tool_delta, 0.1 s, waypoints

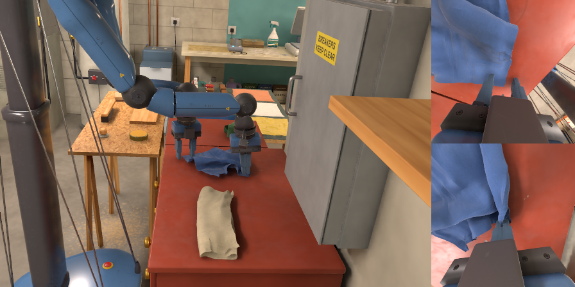R 136 585 1142, 11 99 1, 99 -11 6, 3. L -70 593 1251, 0 100 1, -93 0 -37, 39. Base. Camera 1530, 2 40 92, 100 -6 0

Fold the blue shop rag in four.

R500500500499500500498 L500500502 B500500500
